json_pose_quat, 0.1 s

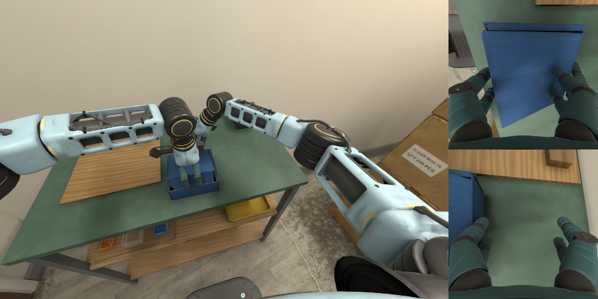R 638 -12 62, 25 52 -81, 96 -6 26, 104, tips 19 -60 131, 19 60 131, -19 60 131, -19 -60 131. L 468 1 90, 13 -1 -99, 99 -3 13, 89, tips 18 52 131, 19 -53 131, -19 -53 131, -19 52 131. Base. Head -15 47. Camera 132 -21 522, 66 -18 -73, -26 -97 0
{"right": {"position": [0.638, -0.012, 0.062], "rotation": [0.098, -0.669, -0.677, -0.289], "gripper": 0.104, "thumb": [0.019, -0.060, 0.131], "index": [0.019, 0.060, 0.131], "middle": [-0.019, 0.060, 0.131], "ring": [-0.019, -0.060, 0.131]}, "left": {"position": [0.468, 0.001, 0.090], "rotation": [0.047, 0.716, 0.695, 0.042], "gripper": 0.089, "thumb": [0.018, 0.052, 0.131], "index": [0.019, -0.053, 0.131], "middle": [-0.019, -0.053, 0.131], "ring": [-0.019, 0.052, 0.131]}, "base": [0.000, 0.000, 0.000], "head": [-0.259, 0.815]}

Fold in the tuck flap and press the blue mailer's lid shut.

{"right": {"position": [0.638, -0.012, 0.061], "middle": [-0.019, 0.060, 0.132]}, "left": {"position": [0.470, 0.001, 0.087], "rotation": [0.036, 0.716, 0.697, 0.036], "gripper": 0.088, "thumb": [0.019, 0.052, 0.131], "index": [0.019, -0.052, 0.131]}, "head": [-0.258, 0.815]}
